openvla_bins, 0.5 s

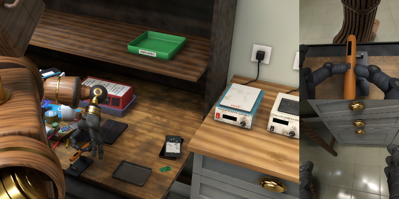R 316 467 1035, 6 19 98, 95 28 -12, 126, tips 0 -75 145, 23 74 147, 0 74 147, -23 74 147. L -260 197 1463, -24 93 -26, -88 -9 47, 10, tips 0 17 129, 23 -78 145, 0 -10 131, -23 -78 145. Camera 1746, 1 -86 -51

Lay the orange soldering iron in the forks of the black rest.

127 129 127 128 128 128 255 128 128 128 128 128 128 128 128 128 128 128 128 125 131 126 128 131 129 0 128 128 128 128 128 128 128 128 128 128 128 128
